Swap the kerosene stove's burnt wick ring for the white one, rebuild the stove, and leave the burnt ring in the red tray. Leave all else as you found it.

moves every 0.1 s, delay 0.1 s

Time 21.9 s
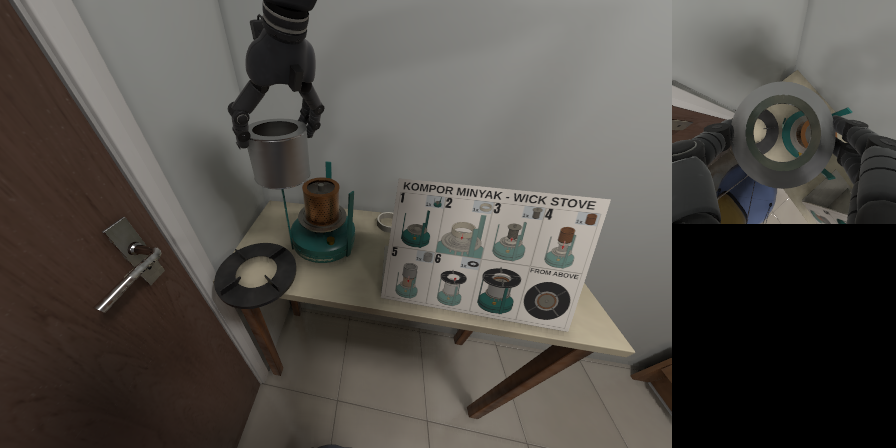C541 R468541367473589537580500560117t500428677i515568678m485568678e587434292 E508540

R465530474500502500500
R470537477500502500500e467505516
R474543480e468508519
R479547484500501501500e470511522
R484549488
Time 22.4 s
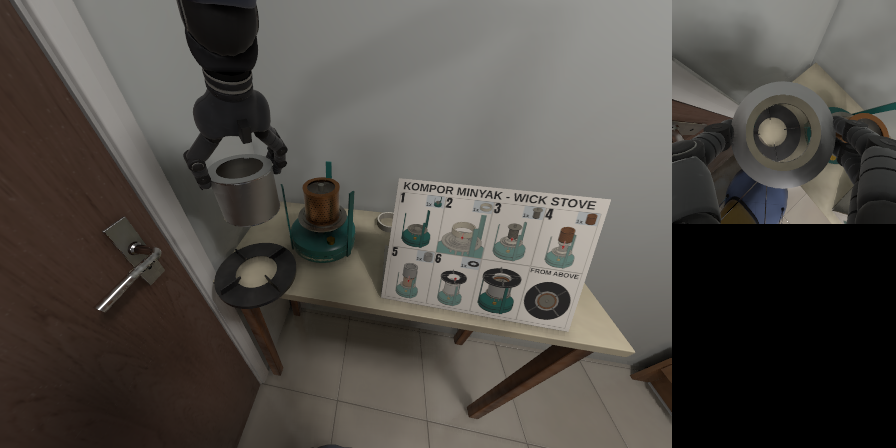C541 R452560355474589537582500557118t500428677i515568678m485568678e569437300 E508540

R489551491500501500500
R492551493500501500500e473519526
R494550495500501500500e474520525
R496546497500501500500e478520524
R498534498
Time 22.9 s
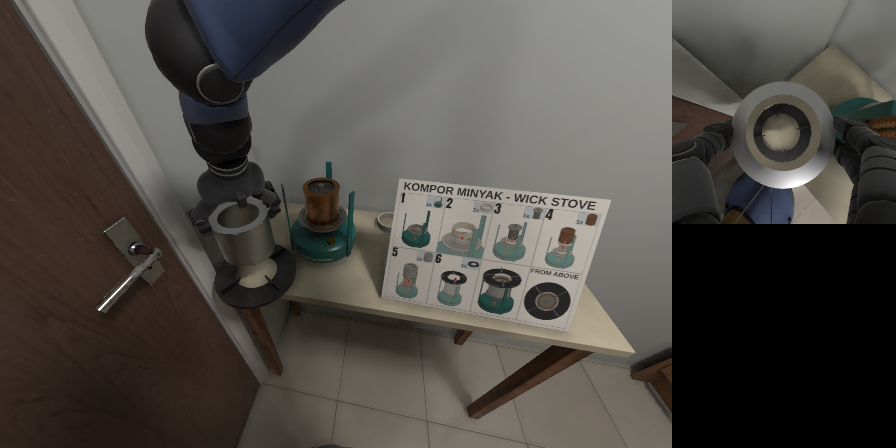C541 R447588352475589538583500556118t500428677i515568678m485568678e555446313 E508540

R500520499
R500507498
hold
hold
hold
